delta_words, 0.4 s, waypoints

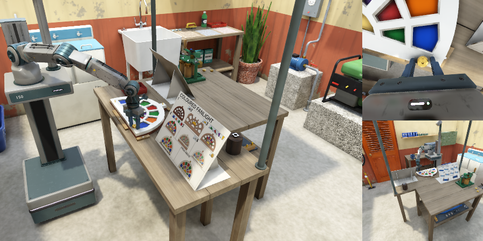R -234 819 1251, 0 100 -1, 81 0 -58, 40. Base. Camera 870, 1 53 85, 100 -3 0

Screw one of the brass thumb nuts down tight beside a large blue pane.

R left 2 ccw 57 B500500501
